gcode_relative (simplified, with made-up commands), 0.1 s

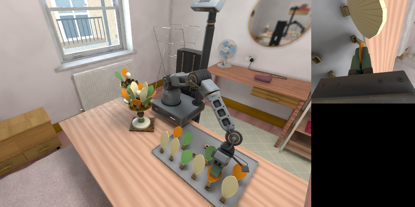R 367 538 905, 62 0 -78, 78 -1 62, 2. Base. Camera 859 657 1573, -58 -61 -54, -72 70 -1

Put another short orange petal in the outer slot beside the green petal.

G91 G1 X3.5 Y-1.5 Z13.0 A0.5 B-0.4 C-0.9 S3.0
